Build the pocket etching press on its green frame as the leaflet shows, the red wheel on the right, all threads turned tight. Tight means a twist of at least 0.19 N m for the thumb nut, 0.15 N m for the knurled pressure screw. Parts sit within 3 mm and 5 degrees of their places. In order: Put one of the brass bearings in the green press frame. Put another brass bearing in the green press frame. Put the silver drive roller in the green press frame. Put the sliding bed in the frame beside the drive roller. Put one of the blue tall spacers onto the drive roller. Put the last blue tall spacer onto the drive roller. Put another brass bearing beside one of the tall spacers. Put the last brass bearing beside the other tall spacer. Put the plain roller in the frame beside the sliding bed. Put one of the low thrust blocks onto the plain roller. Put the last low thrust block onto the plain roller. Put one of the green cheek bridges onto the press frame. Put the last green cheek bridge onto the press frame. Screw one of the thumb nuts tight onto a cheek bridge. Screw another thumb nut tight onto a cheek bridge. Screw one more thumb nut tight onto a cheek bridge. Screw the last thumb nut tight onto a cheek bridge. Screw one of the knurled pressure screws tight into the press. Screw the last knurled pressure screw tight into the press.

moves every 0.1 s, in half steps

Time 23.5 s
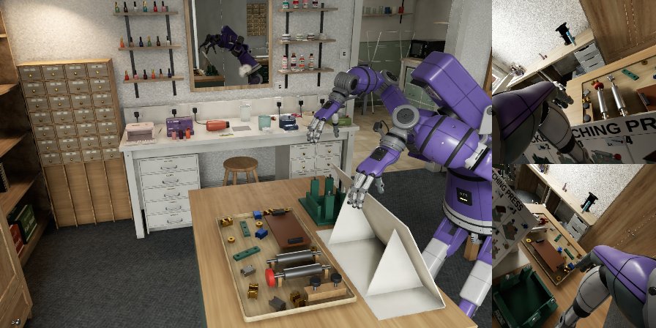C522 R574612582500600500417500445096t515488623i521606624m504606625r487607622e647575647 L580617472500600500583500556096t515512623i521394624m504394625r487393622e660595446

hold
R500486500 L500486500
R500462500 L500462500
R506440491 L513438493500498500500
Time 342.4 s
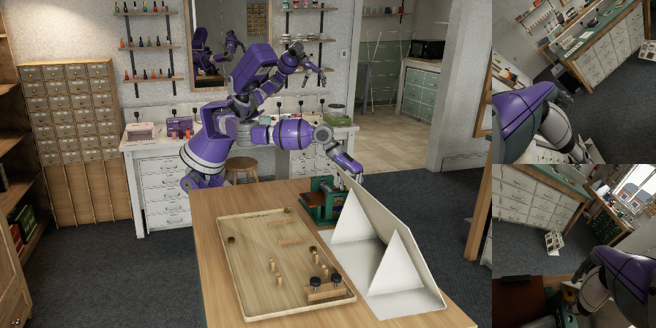C522 R591649549499600499589500455021t508520624i515568626m506543574r490540566e500607585 L593596770500600500400500496096t515512623i521394624m504394625r487393622e542600815

R496500550t510506500e469496488
R457502537t507508499
R451498500t501502500
R474498464t498500500
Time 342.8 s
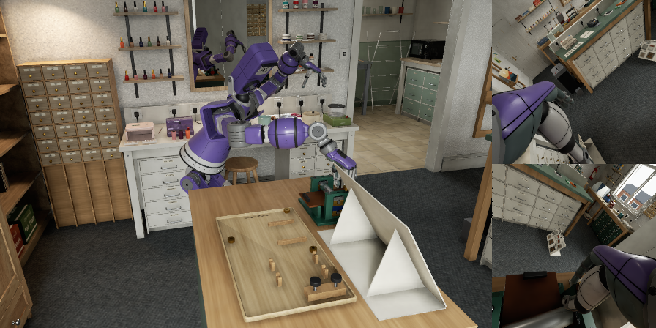C522 R587649557500600499589500455015t518526624i515568626m506543574r490540566e492607582 L593596770500600500400500496096t515512623i521394624m504394625r487393622e542601815

R484500452t497499500
R477502446
R504502448i498493499
R545500462i499494499
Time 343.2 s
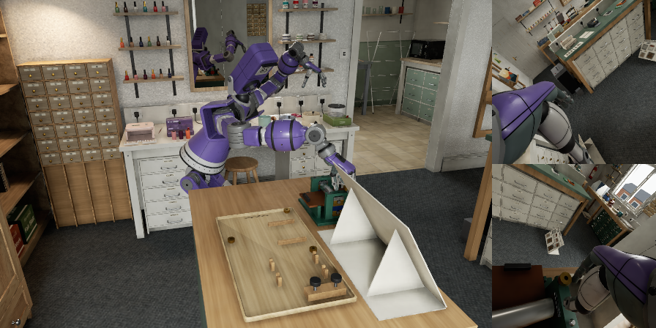C522 R585649546500600500589500455016t515526624i515569626m506543574r490540566e494608583 L593596770500600500400500496096t515512623i521394624m504394625r487393622e543601815

R549500502i500499499
R526502538
R518498547t502500500i500501500
R520498551t508501500
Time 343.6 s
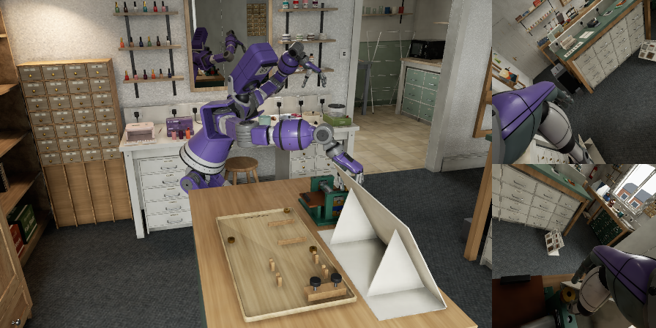C522 R591649549499600500589500455020t507521624i515568625m506544574r490540566e500608585 L593596770500600500400500496096t515512623i521394624m504394625r487393622e543601815

R494500550t511505500e469492488
R457500537t508508499
R453500499t501502500
R474500464t498500500
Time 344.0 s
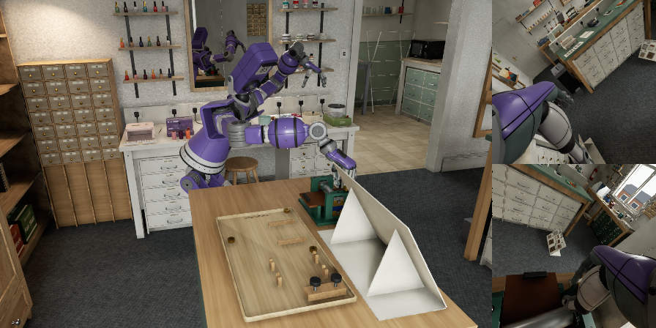C522 R587649557500600499589500455015t518526624i515568625m506544574r490540566e492607582 L593596770500600500400500496096t515512623i521394624m504394625r487393622e542601815

R482500453
R477502446
R506502450i499493499
R548498464t499500500i500495499
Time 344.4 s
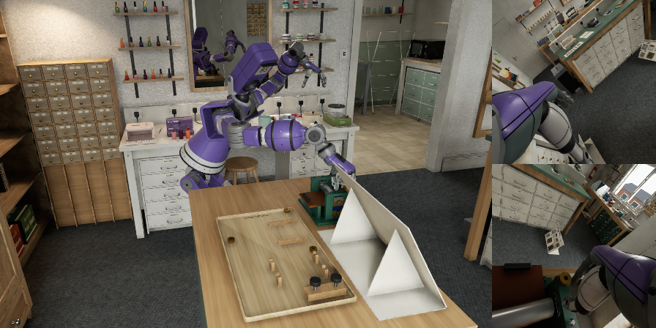C522 R585649546500600500589500455016t516525624i515569625m506543574r490540566e494608583 L593596770500600500400500496096t515512623i521394624m504394625r487393622e542601815

R549500502i500498500
R524502538
R516500548i500500501e493492497
R522498549t508501501
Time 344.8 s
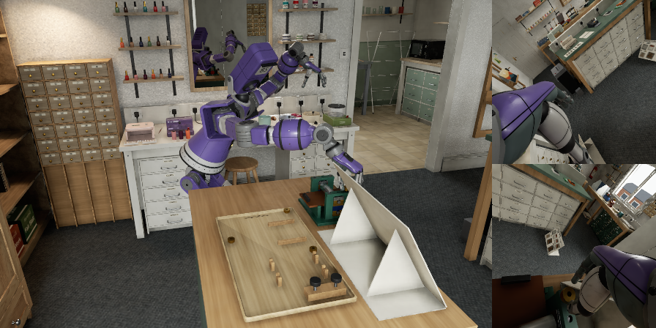C522 R591649548499600500589501455018t507523624i515568625m506543574r490540566e500607585 L593596770500600500400500496096t515512623i521394624m504394625r487393622e542601815

R496498550t511505501
R457500539t508508499i500500499
R453500497t501502499
R474500462t498500500
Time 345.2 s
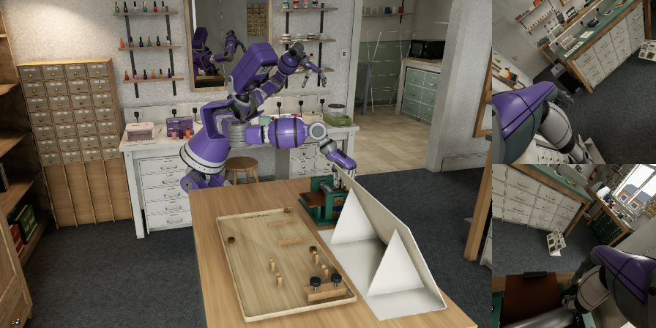C522 R587648556500600499589500455015t518527624i516568625m506544574r490540566e492607582 L593596770500600500400500496096t515512623i521394624m504394625r487393622e542601815

R482502453
R475502448
R506502450t499500500i498493499
R548500464i499494500
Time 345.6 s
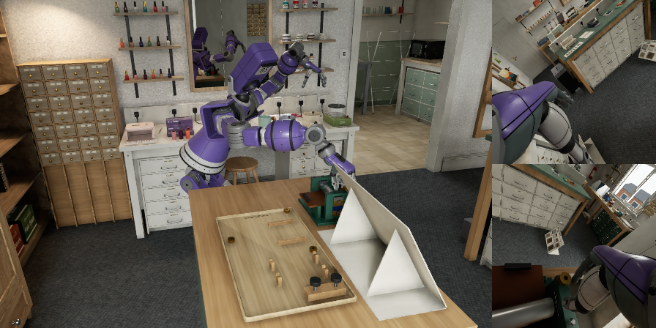C522 R585649546500600500589500455016t515525625i515570625m506543574r490540566e494608583 L593596770500600500400500496096t515512623i521394624m504394625r487393622e542601815

R549500502i500498500e555490518
R524502538
R518498547
R524498546t508501500i500501500
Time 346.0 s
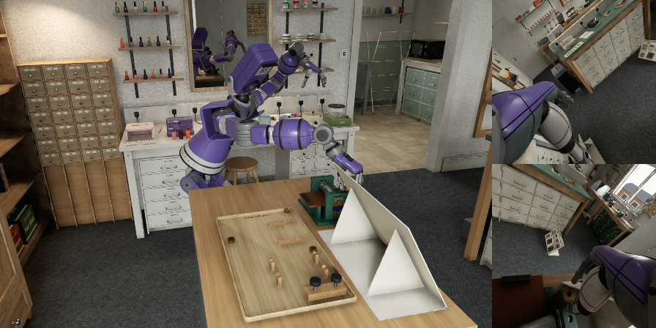C522 R591649549499600500589500455020t507520624i515568625m506543574r490540566e500607585 L593596770500600500400500496096t515512623i521394624m504394625r487393622e543601815

R511500536t510506500
R487500519t508509499
R478500504t501503500
Rt499500500
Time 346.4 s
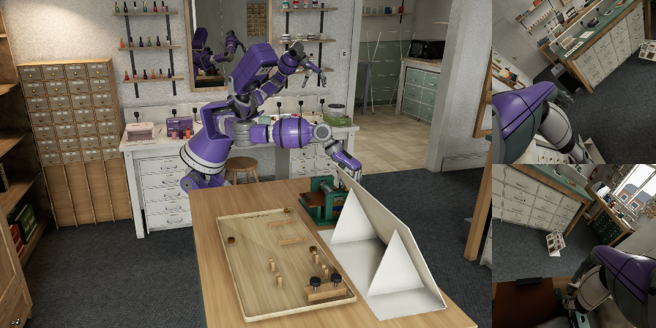C522 R591649554500600499589500455015t518527624i515569625m506543574r490540566e497607584 L593596770500600500400500496096t515512623i521394624m504394625r487393622e543601815

Rt498499500
Rt498499500
R498500502
R482500512
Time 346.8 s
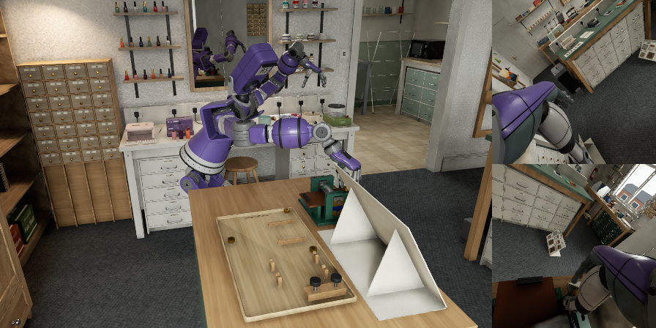C522 R591649555500600500589500455015t515526624i515569625m506544574r490540566e497607584 L593596770500600500400500496096t515512623i521394624m504394625r487393622e543601815

R469500518
R474500493
R487500464
R484502450
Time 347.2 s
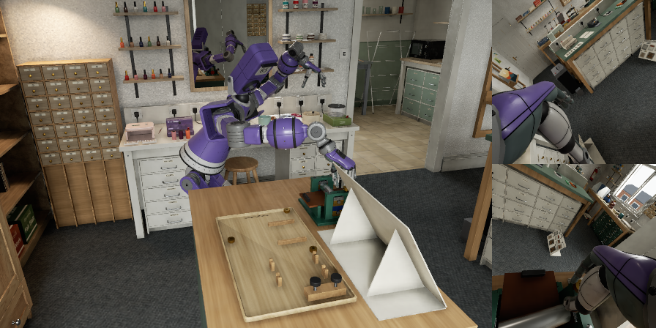C522 R587648555500600500590500456015t515526624i517568625m506544574r490540566e492607583 L593596771500600500400500496096t515512623i521394624m504394625r487393622e542601815

R476502444
R506502448i498493499
R548500464e577492525
R550500504i500498500
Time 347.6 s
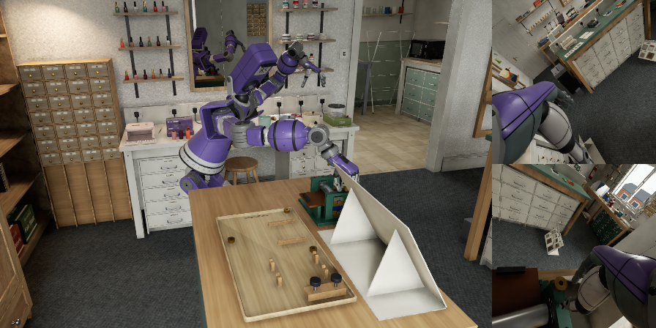C522 R588649544500600500589500455016t515525624i515568625m506543574r490540566e499607585 L593596770500600500400500496096t515512623i521394624m504394625r487393622e542601815

R526500538
R518500547
R522498549t508501501
R494500550t511505500
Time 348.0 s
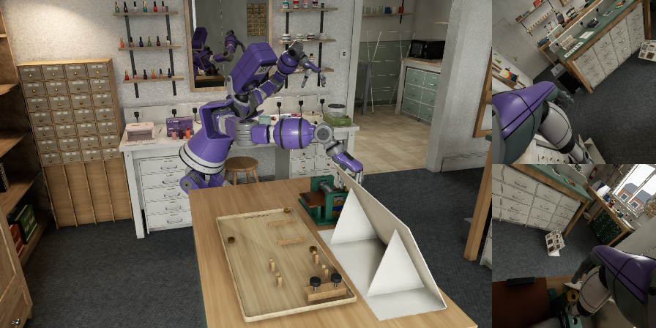C522 R593649552500600500589500455022t511519625i515568626m506543574r490540566e500606585 L592596770500600500400500496096t515512623i521394624m504394625r487393622e542601815

R457500539t508508499
R453500499t501502500
R474498464t498500500
R482500453
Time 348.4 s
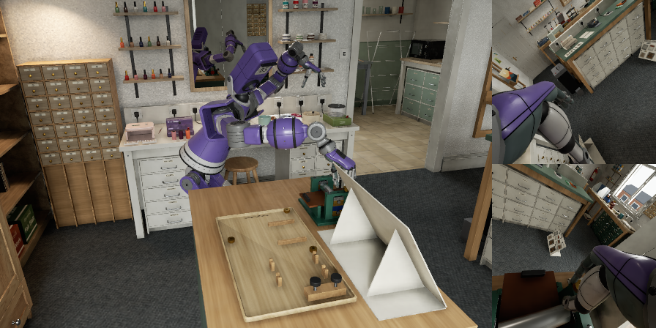C522 R587648555500600500590500456016t516526625i517570626m506543574r490540566e492607583 L593596770500600500400500495096t515512623i521394624m504394625r487393622e542601815

R477502446e493496497
R504504448e532492508
R545500462i500495499
R549500502i500499500
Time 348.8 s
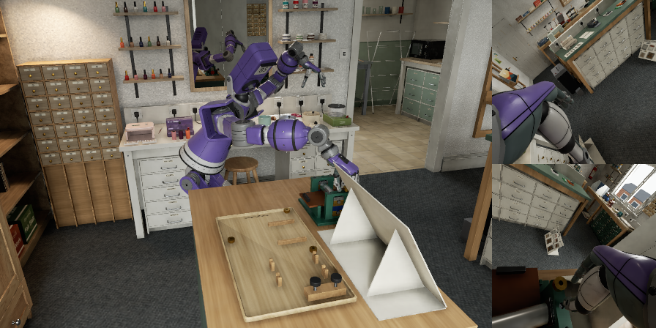C522 R588649544500600500589500455016t515525624i515568626m506543574r490540566e499606585 L592596770500600500400500496096t515512623i521394624m504394625r487393622e542601815

R526500538
R518498547
R522498551
R494500550t510506500
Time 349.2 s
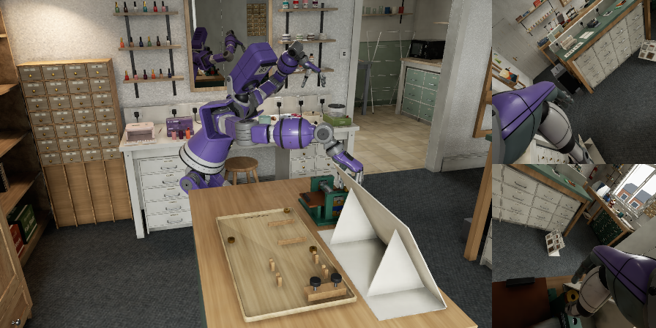C522 R593648552500600500589500455022t511519625i515568626m506543574r490540566e500606585 L592596770500600500400500496096t515512623i521394624m504394625r487393622e542601815

R457502539t508508499
R451500500t501502500
R474498464
R482500453t498499500
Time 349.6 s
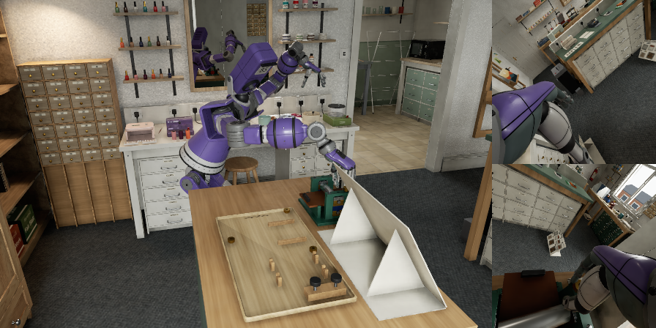C522 R587648555500600500590500456016t516526624i517570626m506543574r490540566e492607583 L593596770500600500400500495096t515512623i521394624m504394625r487393622e542601815

R477502446
R504502448t499500500i499493498e533494510 Le500500500
R548500464
R549498502i500499500
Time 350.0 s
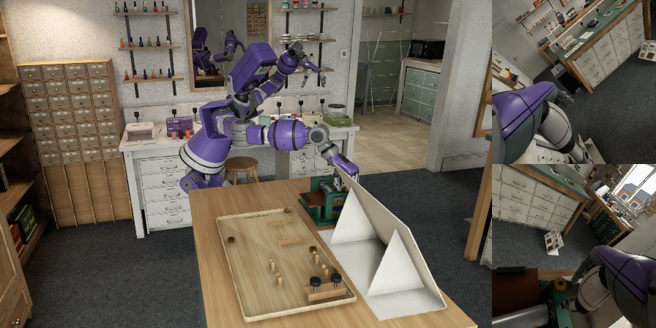C522 R588648544500600500589500455015t515525624i515568625m506543574r490540566e499606585 L592596770500600500400500496096t515512623i521394624m504394625r487393622e542601815

R526502538
R518498547
R520500551t508501500
R494500550t511505500
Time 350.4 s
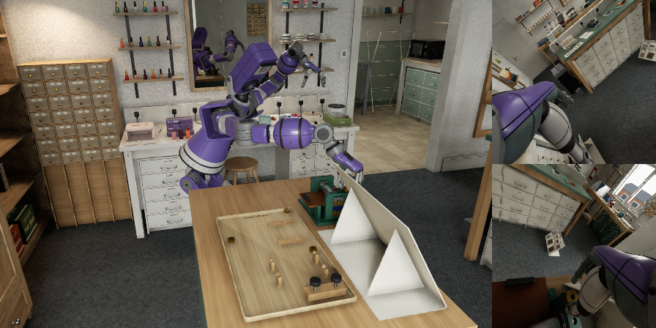C522 R592649550500600500589500455022t508519625i515568626m506543574r490540566e500606585 L592596770500600500400500496096t515512623i521394624m504394625r487393622e542601815

R457500539t508508499
R455500499t501502500e452496485 Le500502500
R476498464t498500500
R482500453i499500500
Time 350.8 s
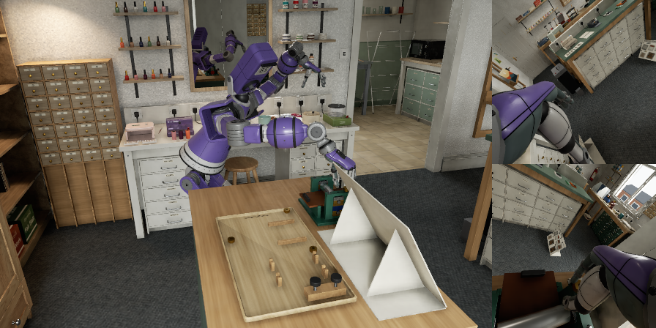C522 R587648554500600500590500456016t517526624i517570626m506543574r490540566e492606583 L593596770500600500400500495096t515512623i521394624m504394625r487393622e542601815

R475502448
R504502450i498493498
R548500464
R549500502i500499500
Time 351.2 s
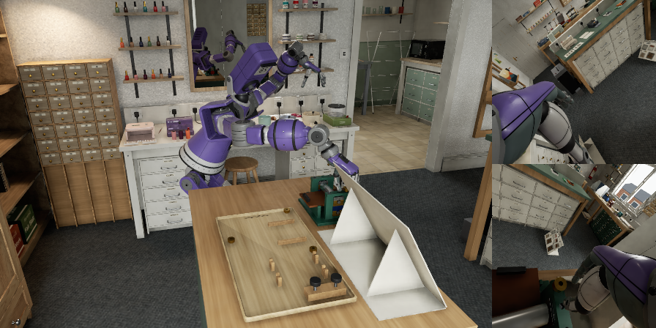C522 R588649544500600500589500455015t515525624i515568625m506543574r490540566e499606585 L592596770500600500400500496096t515512623i521394624m504394625r487393622e542601815

R526502538
R518500547
R524498546
R508500529t510506500e491494496
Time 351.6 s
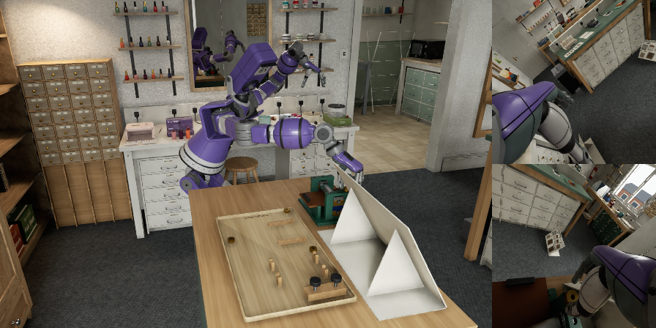C522 R593649552500600500589500455023t510518625i515569626m506543574r490540566e501606585 L592596770500600500400500496096t515512623i521394624m504394625r487393622e542601815

R481500508t508509500e469496490
R469500488t502503500e468498492
R478500482t499500500
R494500489t498499500
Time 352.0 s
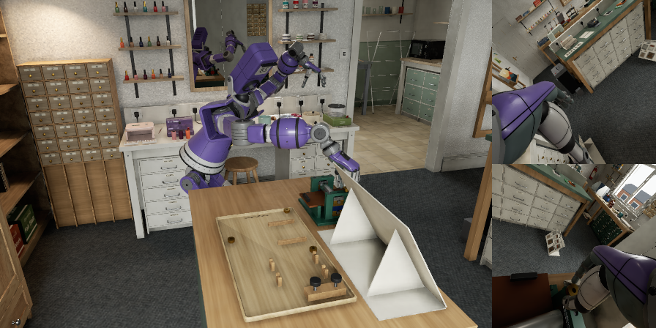C522 R589649551500600499589500455015t517526625i515569626m506543574r490540566e496606584 L593596770500600500400500496096t515512623i521394624m504394625r487393622e542601815

R502500498
hold
hold
hold
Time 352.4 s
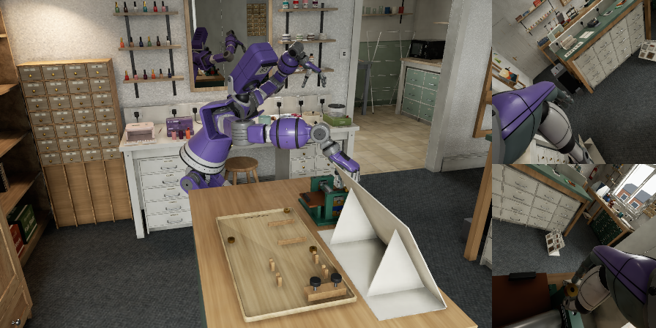C522 R589649551500600500589500455016t515526625i515569626m506543574r490540566e496606584 L593596770500600500400500496096t515512623i521394624m504394625r487393622e542601815

hold
R500502498t499505500i500494500
hold
R500502498t500505500i501494500
Rt500501499i500498499
Rt502517495i503483494m500500499r500500499
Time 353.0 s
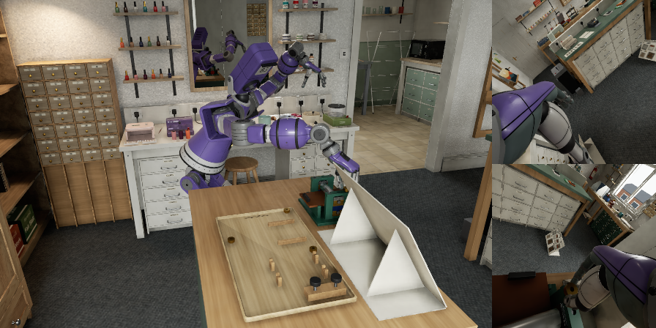C522 R589649550500600500589500455010t515529625i515564626m506543574r490540566e496606584 L593596770500600500400500496096t515512623i521394624m504394625r487393622e542601815

Rt504532486i506468485m500500497r500500497
R500500500502504500500t505542478i508460477
R500500500502516498500m500500497r500500497
R500500500500528500500m500500497r500500497
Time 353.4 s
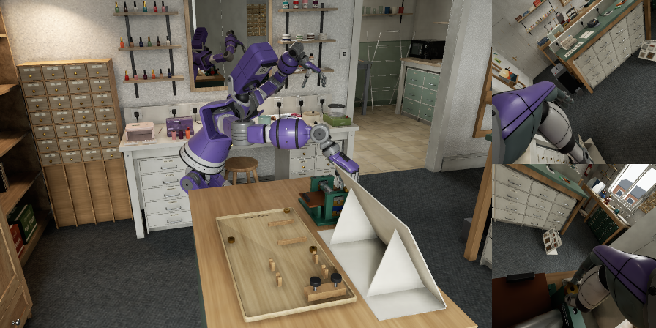C522 R589649550500600500587500450007t514531624i516562625m506544571r490540562e496606584 L593596770500600500400500496096t515512623i521394624m504394625r487393622e542601815

R500500500500536500500t506540479m500500497
R500500500500538500500m500500497r500500497
R500500498500536500500
R500500498500536500500t511540479m500500497r500501497
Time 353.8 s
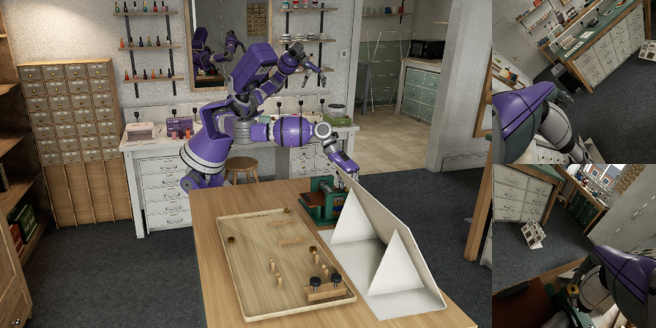C522 R589649550501600500568500427006t510532623i517562625m506544567r490540559e497605584 L593596770500600500400500496096t515512623i521394624m504394625r487393622e542601815

R500500498498536502500
R500500498498538502500m500500497e523486512
R500500498500536500500t512540479m500501498r500501499
R500500498500538500500
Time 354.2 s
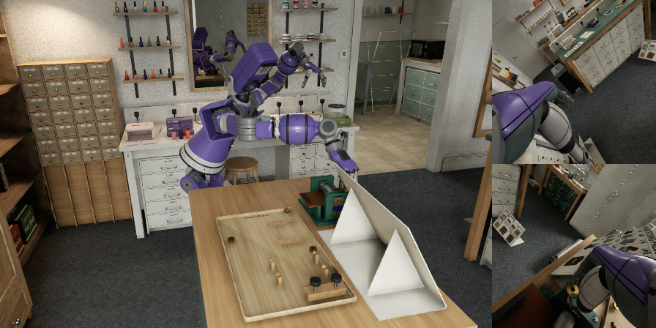C522 R589649550501600500545500411007t511532624i517562625m506544564r490542557e502603586 L593596770500600500400500496096t515512623i521394624m504394625r487393622e542601815

R498500498500538502500
R500500500500536502500t513541478m500501499r499501499
R500500500500526500500
R498500498500518500500
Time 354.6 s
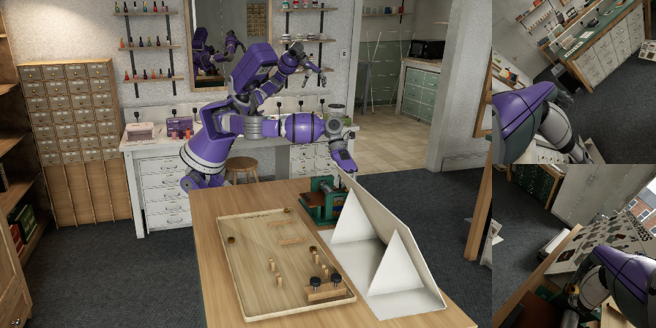C522 R589649550501600500525500403007t509532623i517562625m506546563r489543556e507602589 L593596770500600500400500496096t515512623i521394624m504394625r487393622e542601815

R498500498500514500500t516541478
R498500498500512502500
R500500500500496500500t517541478i507462478
hold
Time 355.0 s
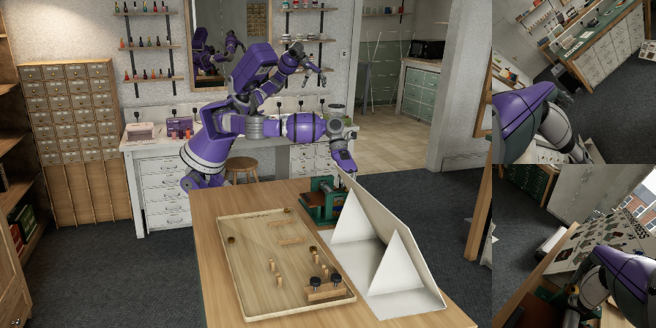C522 R589649550501600500522500403007t509532623i517562625m506546563r489543555e509602589 L593596770500600500400500496096t515512623i521394624m504394625r487393622e542601815

hold
Rt518541477i508462479
hold
R498500500500506500500
